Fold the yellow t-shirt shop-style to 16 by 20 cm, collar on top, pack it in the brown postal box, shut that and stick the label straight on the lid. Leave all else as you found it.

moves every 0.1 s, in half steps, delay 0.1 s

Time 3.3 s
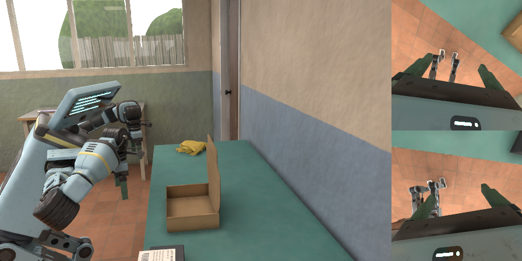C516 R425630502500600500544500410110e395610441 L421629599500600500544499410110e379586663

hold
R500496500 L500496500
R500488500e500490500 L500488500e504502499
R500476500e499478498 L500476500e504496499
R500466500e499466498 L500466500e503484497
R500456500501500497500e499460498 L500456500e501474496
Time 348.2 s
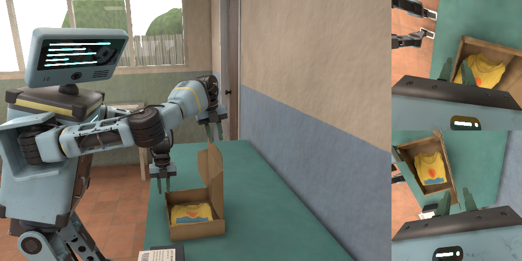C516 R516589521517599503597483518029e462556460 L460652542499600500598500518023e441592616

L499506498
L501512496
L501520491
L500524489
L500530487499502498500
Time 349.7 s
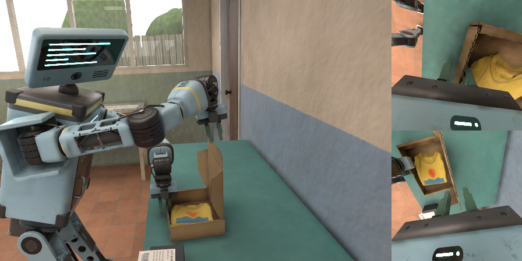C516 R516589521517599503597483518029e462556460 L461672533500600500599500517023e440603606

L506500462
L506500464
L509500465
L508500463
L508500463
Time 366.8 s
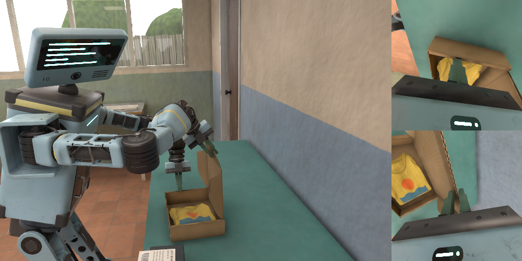C516 R514602520559580511578440514012e460568442 L476657554506594466598500518000e428599635

R499506498504500475500
R501508497504500475500e494510483
R501508497504500475500e495510485
R501508497504502475500
R501510497504502475500
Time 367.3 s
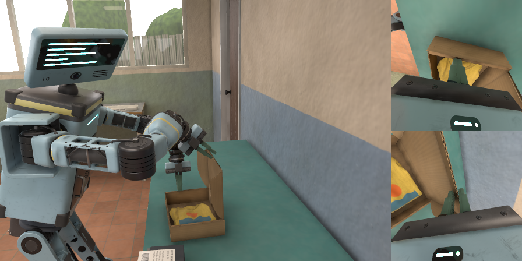C516 R513603520577562514561421511012e458572436 L476657554506594466598500518000e428599635

R501510497504500475500
R501510496504500475500
R501510496504502475500
R501510497502502476500
R503510497503502478500
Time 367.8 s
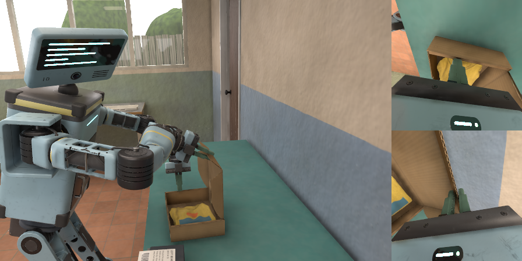C516 R512604520589543516543410508011e457577434 L476657554506594466598500518000e428599635

R503510497505500477500
R501510497504500475500
R501510497504502475500e496520501
R503510497504502475500
R503510497502502476500
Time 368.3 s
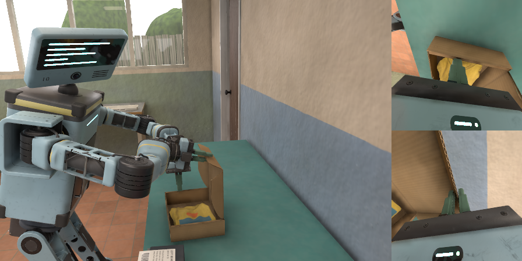C516 R511605520596522518521402503011e456583434 L476657554506594466598500518000e427599635

R503510497502502476500
R503510497504502475500
R503510497504502475500
R503510497504502475500
R503510497505502477500
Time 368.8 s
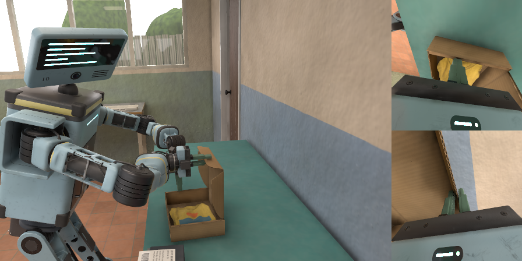C516 R510606520598498518498400500011e455589435 L476657554506594466598500518000e427599635

R503510497503502478500
R503510497502502476500e500516511
R505510496504500475500
R505510496504500475500
R505510496504502475500
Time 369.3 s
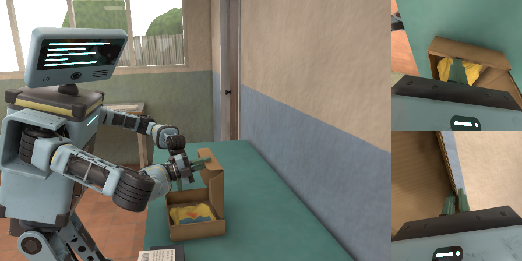C516 R510608520595473518474404495010e454596438 L476657554506594466598500518000e428599635

R505510496504502475500
R505508496504502475500
R503508497504502475500
R503508497505502477500
R505508496503502478500e502512523
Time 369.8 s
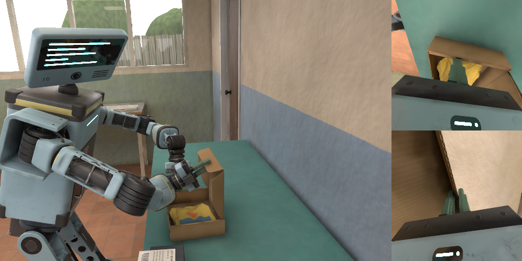C516 R510609520587453516454411491010e453601441 L476657554506594466598500518000e428599635

R505508496502502482500
R505506496502502489500
hold
R503502497499502498500
hold
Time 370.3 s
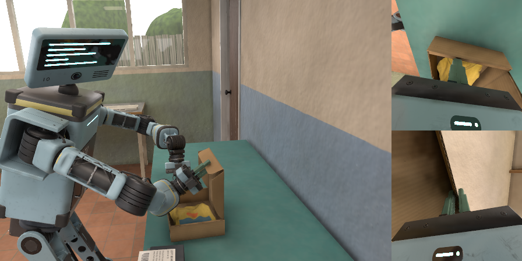C516 R510610520581444516445417489010e453603445 L476657554506594466598500518000e428599635

hold
R505504496500502500497
R507506495502504499500
R509508495501504497500
R507508495501504496500
R505508496501502496500
R506502498502502493500
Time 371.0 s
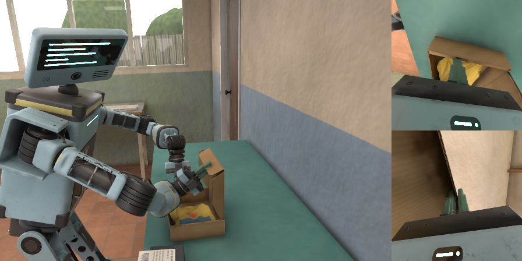C516 R511611520580442514443419490006e453604447 L476657554506594466598500518000e428599635

R506504498502502493500
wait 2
L498508501
hold
R500500500500500500500
hold
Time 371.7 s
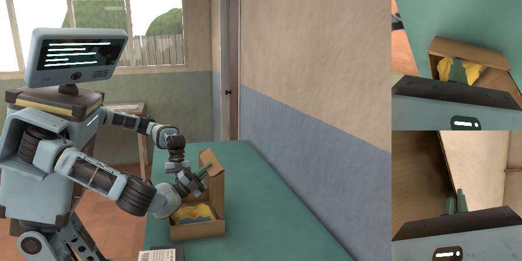C516 R511611520578439513440421489006e453605448 L476657554506594466598500518000e428599635

R502500499
hold
hold
R500500500499500504503
R500498500498500511500
R498496501496500518500 L498506501
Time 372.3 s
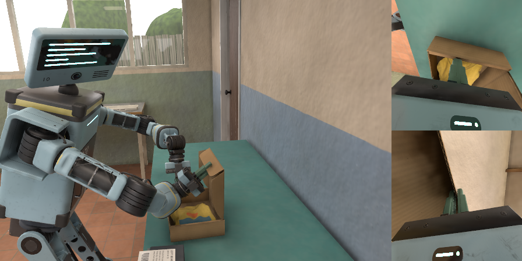C516 R511611520581443514444418490008e453604446 L476657554506594466598500518000e428599635

R498496501495498523503
R498496501495498527500
R498496501494500532503
R498494501494500532500e504474475
R498494501494500532503
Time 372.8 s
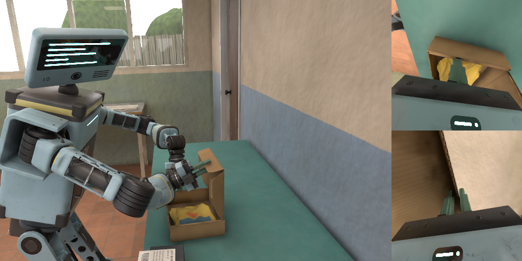C516 R510609519593467516468406494014e453599439 L476657554506594466598500518000e428599635

R498494501495500534500
R498496501495498534504
R498494501494498532500
R497494499494500532503e507468489
R495494498494500532500
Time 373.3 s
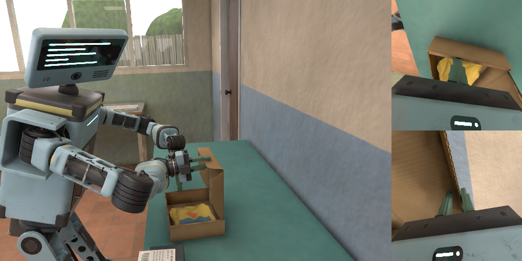C516 R510608519598498518498400500024e454592434 L476657554506594466598500518000e428599635

R489490498494500532500
R476490498495500529500
R465488495496500525500
R459486493497500516500
R461488492498500507500
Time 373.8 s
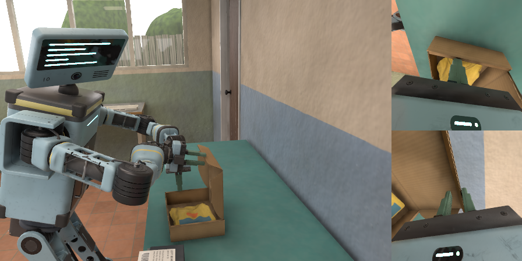C516 R503605518596521517521402504024e455587432 L476657554506594466598500518000e428599635

R468492494e501492497
R478494497501500502500
hold
R497500499
hold
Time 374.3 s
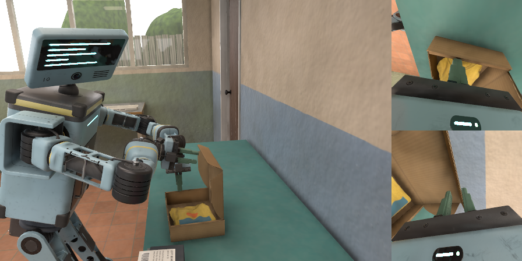C516 R497603517595524518524403504024e455585431 L476657554506594466598500518000e428599635

hold
R498500494499500504500 L497500503
R495498485500498511495 L496492506
R489496474500494517500 L493478511
R484496465500492523494 L495468515
R482498460499490528500 L497464520497500499500
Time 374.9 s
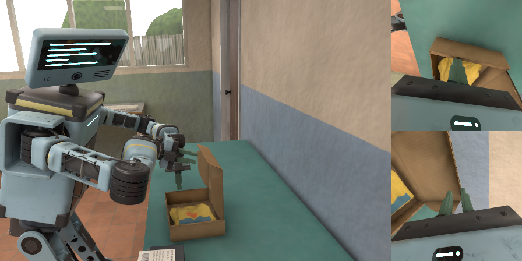C516 R495603513592533520533406505014e452582424 L475654556506594467598500518000e427597637

R480498456499490532495 L500462523
R483498457499490532500 L504466528498500501500
R487500458501490534500 L506466530496500499500
R501508460501490534500e463468449 L509466531496500499500
R512512462503492533500 L509468531496500499500
